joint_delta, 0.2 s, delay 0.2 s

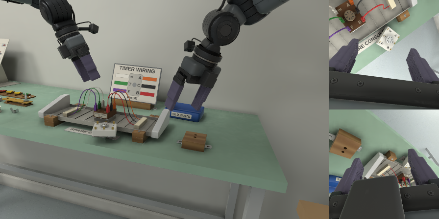R joints -24 62 -12 120 -52 -27 -118, 277 -301 148, 17 29 -94, -63 77 13, 87. L joints 40 26 -64 96 -66 -29 -100, 406 -5 178, 4 -44 -90, -81 -54 23, 91. Torso joints 690. Base. Camera -301 -258 309, 95 1 -30, 3 -100 7

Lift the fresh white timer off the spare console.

R561446522500420457853497 L559320472351383339897496 B500500500
